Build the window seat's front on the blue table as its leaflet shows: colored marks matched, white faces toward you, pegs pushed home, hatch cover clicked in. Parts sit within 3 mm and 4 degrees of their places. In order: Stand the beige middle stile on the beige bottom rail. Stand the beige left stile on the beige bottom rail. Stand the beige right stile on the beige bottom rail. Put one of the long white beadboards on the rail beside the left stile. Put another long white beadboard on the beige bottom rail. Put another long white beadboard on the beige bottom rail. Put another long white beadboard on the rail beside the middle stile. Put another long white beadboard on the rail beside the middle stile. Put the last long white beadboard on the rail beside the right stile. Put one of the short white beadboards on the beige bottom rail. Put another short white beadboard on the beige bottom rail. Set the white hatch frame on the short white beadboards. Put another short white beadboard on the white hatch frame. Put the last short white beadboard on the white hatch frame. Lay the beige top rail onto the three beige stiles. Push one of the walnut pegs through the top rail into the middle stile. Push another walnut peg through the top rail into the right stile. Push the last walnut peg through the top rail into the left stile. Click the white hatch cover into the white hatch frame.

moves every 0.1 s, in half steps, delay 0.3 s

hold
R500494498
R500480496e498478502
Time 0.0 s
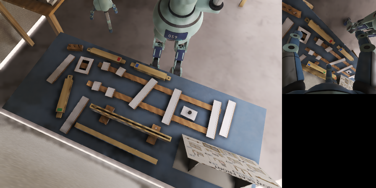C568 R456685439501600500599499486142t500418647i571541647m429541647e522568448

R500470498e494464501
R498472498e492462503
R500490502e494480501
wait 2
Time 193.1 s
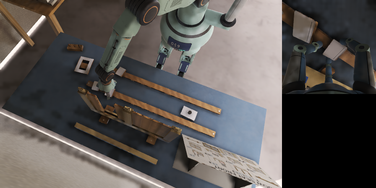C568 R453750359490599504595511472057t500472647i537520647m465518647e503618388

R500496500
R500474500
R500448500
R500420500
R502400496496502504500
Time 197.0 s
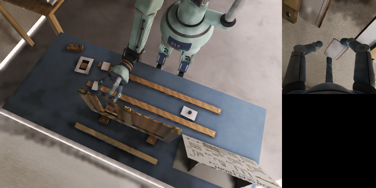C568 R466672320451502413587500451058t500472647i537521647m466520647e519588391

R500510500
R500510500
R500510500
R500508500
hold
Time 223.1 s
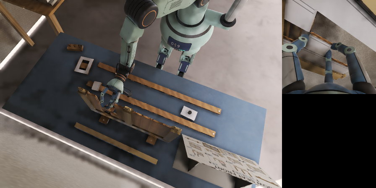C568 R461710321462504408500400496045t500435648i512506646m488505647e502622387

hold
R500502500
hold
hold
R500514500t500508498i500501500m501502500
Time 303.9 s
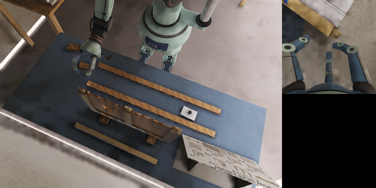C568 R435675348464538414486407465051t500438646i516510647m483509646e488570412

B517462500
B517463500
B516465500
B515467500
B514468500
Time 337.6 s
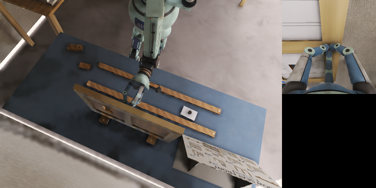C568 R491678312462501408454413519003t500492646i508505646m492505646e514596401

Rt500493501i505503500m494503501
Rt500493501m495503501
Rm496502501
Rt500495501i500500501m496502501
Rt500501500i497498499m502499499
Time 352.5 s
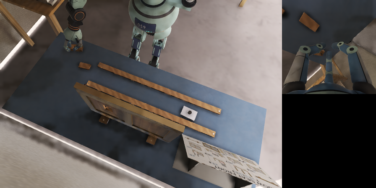C568 R400716415466593486406467506020t500482647i516509646m485509647e462581441

R448552581507528471500
R462550560504522478500
R480544534501512488500
R495534510
R500520500
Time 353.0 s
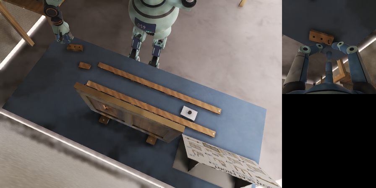C568 R384730440497600501405497530020t500482647i516509646m485509647e442599452

hold
hold
hold
R502518496
R505536492
R505540494
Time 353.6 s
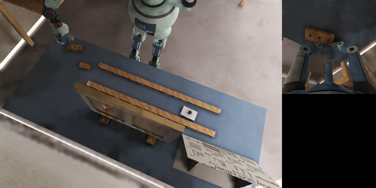C568 R383737443501600501406500533020t500482647i516509646m485509647e438607454

R502532498
R500518500
hold
hold
Rt500506500i496498500m504497500
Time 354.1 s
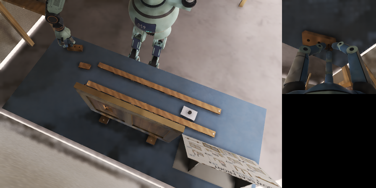C568 R384744442501600501406500533020t500482647i516509646m485509647e436613452

hold
Rt500506500m504497500
Rt500506500i496498500m505497500
Rt500506500i496498500m505498500
Rt500506500m505497500
Rt500502499i499500500m502499499
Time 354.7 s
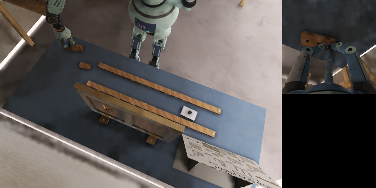C568 R384745442500600501406500533011t500487647i512507646m488507647e436613452

Rt500507496i492495495m509495494
Rt500512492i485491490m515491489
Rt500515491i481489487m519489486
hold
hold
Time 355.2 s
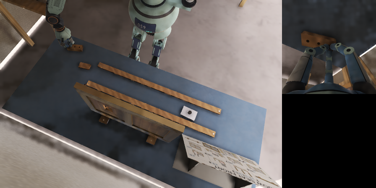C568 R384745442500600501406500533005t500492647i510506647m491505647e436613452

R502476500m518490488
R506452497
R533444475496500504500
R563450450493500505500
R585458432493500507500
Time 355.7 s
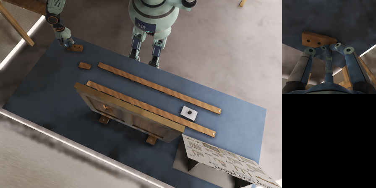C568 R384743442500600501406500533002t500493646i510505646m492504646e436612452

R596462421493498509500
R601466418493492511500
R601466420493488513500
R601466420493482513500
R603466418494476516500
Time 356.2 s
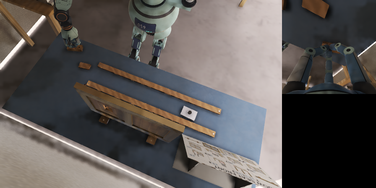C568 R401730428494600496406496533002t500493646i510505646m492504646e449593445

R601468420492472517500
R601466420490470517500
R601466420490470517500
R603464414486468519500
R601464416484470518500
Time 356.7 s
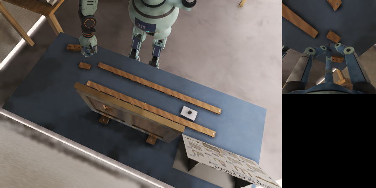C568 R429720406480597486403482514002t500493646i510505646m492504646e470580434

R603464416482470516500i481491488
R603466418479474514500
R600468422477480514500
R603466420475482514500
R601466420473484511500
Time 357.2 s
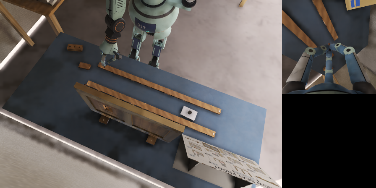C568 R457711383470590467407465490002t500493646i510505646m492504646e490572428

R601466420471486509500
R601468420471488509500
R598470421469488509500
R601468420467490509500
R601468420467492509500
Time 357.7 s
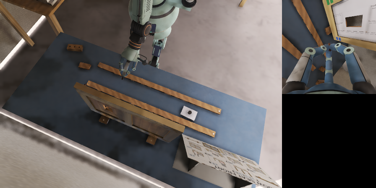C568 R485701361467575442414451486002t500493646i509505646m492504646e508571423

R600468422465494507500
R598470423463496504500
R600468422461498504500
R601468420461500504500
R601470420460502502500
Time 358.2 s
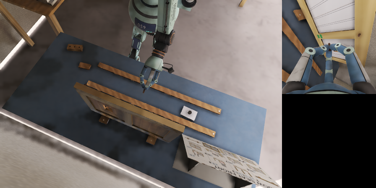C568 R513692339467551421419442496002t500493646i509505646m492504646e525577416

R598472423456504500500
R592472425454506497500
R566480428464506496500
R531488435476504498500i480491487m518491488
R503494446486502499500
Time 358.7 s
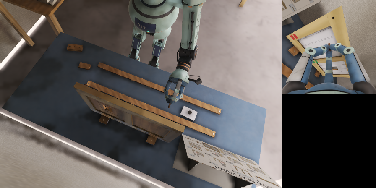C568 R540682317465518408420443519002t500493646i509505646m492504646e544592407

R490498461
R488500479
hold
hold
hold
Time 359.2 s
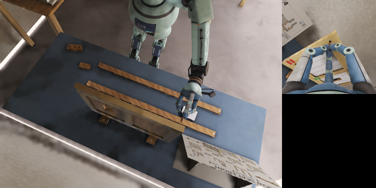C568 R549678301461500408420450533002t500493646i509505646m492505646e550606401

R491500491
R482498482
R485498486
hold
hold
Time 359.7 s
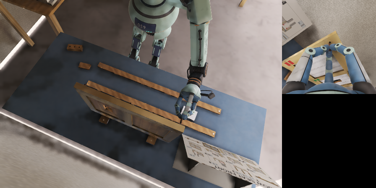C568 R547678299462501408420450533002t500493646i509505646m492505646e549606401

hold
hold
R498502496
R497502492
R495500489
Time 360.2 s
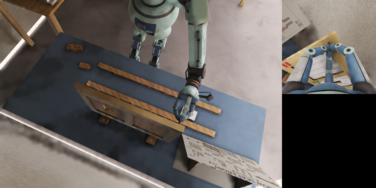C568 R546678298462501408420450533002t500493646i509505646m492505646e548606400

R495498489
R497500492
R497500492
R497500490
R495500489
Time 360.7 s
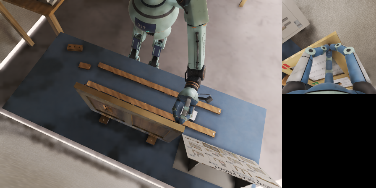C568 R545678295462501408420450533002t500493646i509505646m492505646e547607400

R495500489
R497500490
R497500492
R495500491
R495500489
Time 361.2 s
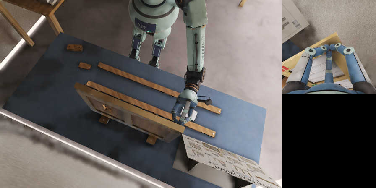C568 R544678292462501408420450533002t500493646i509505646m492505646e546609399

R497500490
Rt501513493i480491487
hold
hold
hold
